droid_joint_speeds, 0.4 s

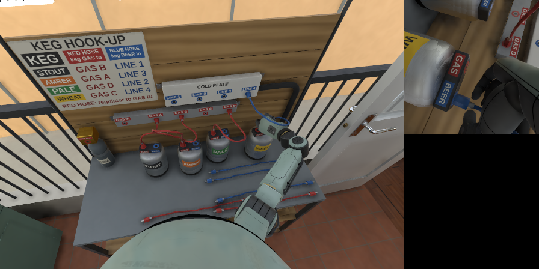R joints 44 32 60 66 -56 -150, 740 -407 235, 79 -46 -39, 50 86 0, 12, tips 22 34 128, 23 78 130, 8 52 89, -14 48 79. Torso joints 698. Base. Camera 106 -7 953, 63 -5 -78, -9 -100 0

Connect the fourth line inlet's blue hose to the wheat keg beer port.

[0.00, 0.00, 0.00, 0.00, 0.00, 0.00, 0.96, -0.001, 0.011, 0.001, 0.004, -0.018, -0.001, 0.000, 0.000, 0.000, 0.000, 0.000, 0.000, 0.000, 0.000, 0.000, 0.000]
